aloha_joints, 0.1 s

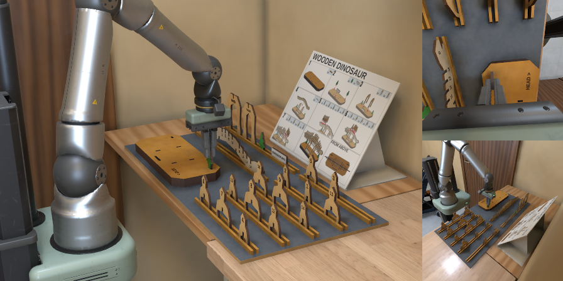R joints -46 13 -29 120 9 48 103, 420 142 80, 0 0 -100, -100 1 0, 5. Torso joints 513. Base. Camera -283 -1441 750, 38 86 -34, 91 -42 -3
[-0.803, 0.231, -0.499, 2.102, 0.153, 0.843, 1.791, 0.05, 0.513, 0.000, 0.000, 0.000]

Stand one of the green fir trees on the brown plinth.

[-0.798, 0.237, -0.498, 2.097, 0.158, 0.841, 1.785, 0.00, 0.513, 0.000, 0.000, 0.000]
